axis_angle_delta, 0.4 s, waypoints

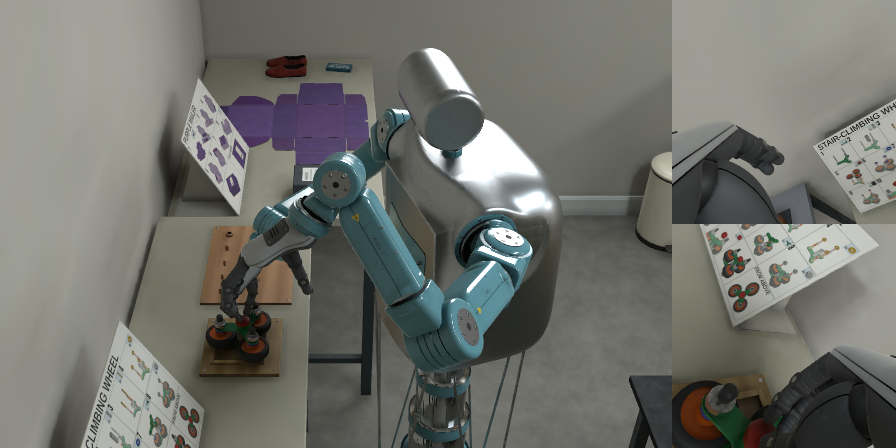R 423 -205 103, 0 0 -100, 94 34 0, 7, tips 15 35 124, 24 57 126, 6 57 125. L 465 328 592, 0 0 -100, -100 0 0, 96, tips 15 12 123, 21 -106 124, 4 -106 125. Base. Camera 668 1327 1437, -24 -78 -58, -96 29 0

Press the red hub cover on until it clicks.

right position: -0.1 0.0 2.3; rotation: 0.06 -1.00 -0.05 0.3; gripper: 0.6; thumb: 0.0 0.1 0.0; index: 0.0 -0.1 0.0; middle: 0.0 0.0 0.0
left position: -0.1 0.0 0.1; rotation: -0.03 -1.00 -0.08 0.1
base: 0.0 0.0 0.0
